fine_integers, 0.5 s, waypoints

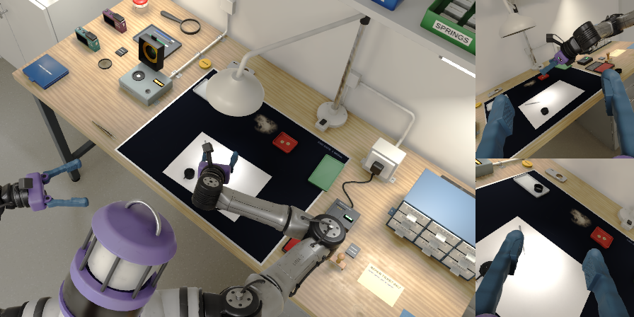R 554 -263 965, 85 -24 -48, -25 -97 4, 70. L 415 105 1086, 22 -97 -7, -98 -22 -1, 100. Camera -236 -170 2169, 54 -10 -84, -10 -99 6
55403,-26311,96472,25463,-2943,15071,7000,41469,10496,108629,14214,-11550,13406,10000

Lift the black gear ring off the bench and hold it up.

60112,-17796,85889,26350,-5025,12827,7000,41481,10522,108606,14208,-11547,13401,10000
